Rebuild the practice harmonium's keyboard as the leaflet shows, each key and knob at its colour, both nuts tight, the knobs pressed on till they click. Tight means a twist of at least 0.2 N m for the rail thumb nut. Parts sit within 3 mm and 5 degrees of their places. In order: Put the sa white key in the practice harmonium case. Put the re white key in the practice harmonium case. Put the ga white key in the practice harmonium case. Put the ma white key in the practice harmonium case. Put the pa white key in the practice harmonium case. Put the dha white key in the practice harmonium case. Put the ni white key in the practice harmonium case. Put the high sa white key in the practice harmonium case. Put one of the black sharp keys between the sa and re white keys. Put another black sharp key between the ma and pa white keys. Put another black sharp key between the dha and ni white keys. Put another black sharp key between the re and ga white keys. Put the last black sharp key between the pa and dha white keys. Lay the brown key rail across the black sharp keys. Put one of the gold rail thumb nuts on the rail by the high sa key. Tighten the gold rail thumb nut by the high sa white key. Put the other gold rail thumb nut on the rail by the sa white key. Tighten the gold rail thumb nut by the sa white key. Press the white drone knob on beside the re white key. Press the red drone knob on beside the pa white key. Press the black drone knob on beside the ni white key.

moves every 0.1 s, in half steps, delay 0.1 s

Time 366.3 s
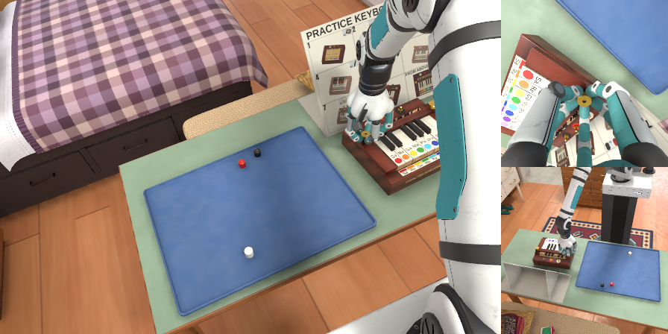C550 R548682420501600500506500600019t500482646i517494646m511514646r490514647l483494646e544550346

R500500500502600501500
R500500500499600502500
R498500499500600500500i489506493m491490493
R498500499500600500500
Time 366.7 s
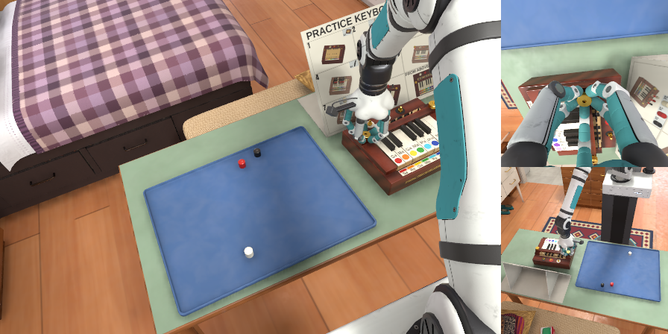C550 R548682420500600500574500568019t500482646i517494646m511514646r490514647l483494646e544550346

R500500500502600501500
R500500500502600501500
R500500500500600500500
R500500500500600500500
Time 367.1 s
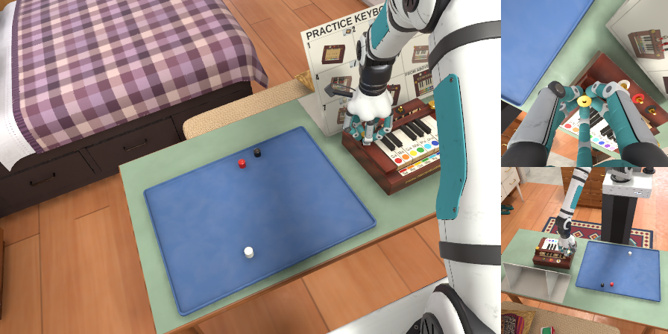C550 R548682420500600500600500498020t500482646i517494646m510514646r489514647l483494646e544550347

R500500500502600501500
R500500500502600501500
R500500500500602500500
R500500500500602500500
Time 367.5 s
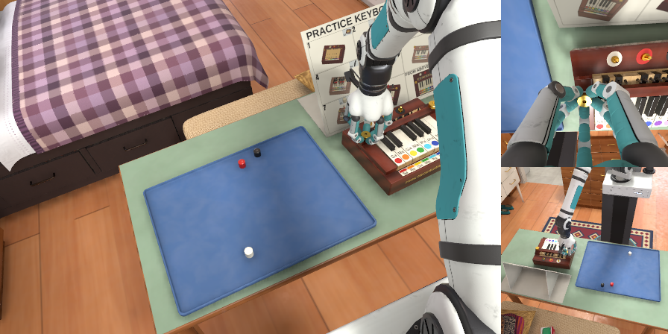C550 R548682420500600500570500428020t500482646i517494646m511514646r489515647l483495646e544550347

R500500500500600500500
R501500498502590501500
R501500498502554501500
hold
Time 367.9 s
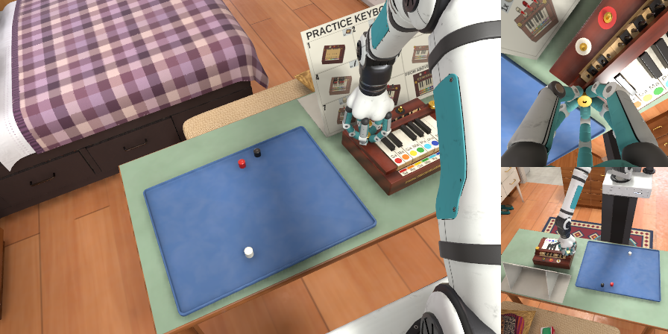C550 R548682420500600500516500401020t500482646i517494646m511514646r492516647l483495646e545550346

Ri489506494r505485492l512505493
hold
Rt500507497i492504496m494492495r504489495l509503495
R500500500500498500500t500502499i498501499m498498499r501497499l503501499
R500500500500494500500t500499500i501500500m500501500r500501500l499500500
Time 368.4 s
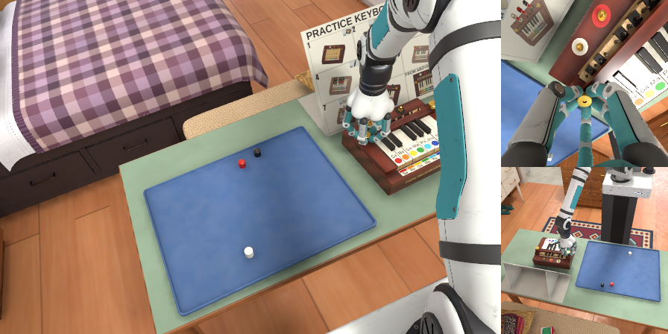C550 R548682420500600500516500401021t500482646i517494646m511515647r492517647l483495646e545550347

R501500498500486500500
R501500498500472500500t500499500m500500499r500501500
R501502498502440501500t500499499i501499499m501500499r500501499l499500499
R499502497502410501500t500497499i502499499m502501499r499502499l498499499
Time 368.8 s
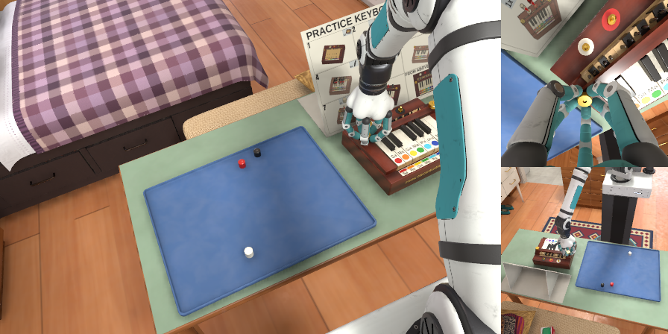C550 R548682420500600500533500406024t500481646i519494646m511517647r490518647l481494646e545550347

R501500498500398500500t500498500r499502499
R501500498500396500500r499501500l498499500
R501502498500396500500i501500501m501501501r498501501
R501502498500396500500t500499500r498500500l499500501
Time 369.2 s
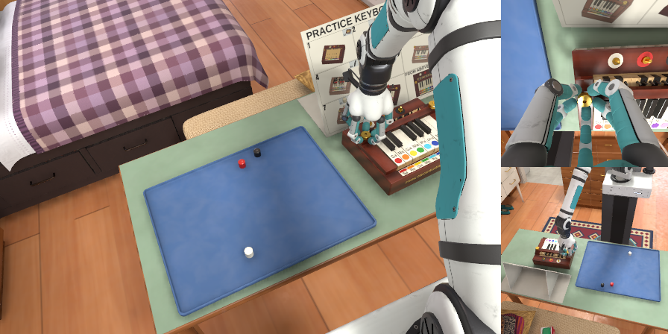C550 R547682420500600500594500465028t500479646i520493645m513517646r489520647l479493645e544550346

R501500498500396500500t500499500i501500501r498499500
R501500498500396500500m500501500r498499500l499500501
R501502498500398500500
R501502498500398500500
